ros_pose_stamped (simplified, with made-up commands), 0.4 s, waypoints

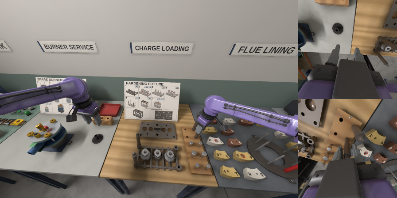R 502 -280 964, 0 0 -100, 61 -79 0, 33. L 441 310 1067, 0 0 -100, -12 -99 0, 47. Base. Camera 136 6 1483, 77 5 -63, 7 -100 0
right_pose: {position: {x: 0.5023, y: -0.2798, z: 0.9640}, orientation: {x: 0.946, y: 0.324, z: 0.000, w: 0.001}}
right_gripper: {position: 0.0333}
left_pose: {position: {x: 0.4409, y: 0.3097, z: 1.0666}, orientation: {x: 0.998, y: -0.062, z: 0.002, w: 0.000}}
left_gripper: {position: 0.0468}
base: {forward: 0.0000, left: 0.0000, turn_left: 0.000}

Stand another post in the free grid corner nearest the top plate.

right_pose: {position: {x: 0.5024, y: -0.2796, z: 0.9694}, orientation: {x: 0.946, y: 0.323, z: 0.000, w: 0.001}}
right_gripper: {position: 0.0003}
left_pose: {position: {x: 0.4409, y: 0.3097, z: 1.0665}, orientation: {x: 0.998, y: -0.062, z: 0.001, w: 0.000}}
base: {forward: 0.0000, left: 0.0000, turn_left: 0.001}
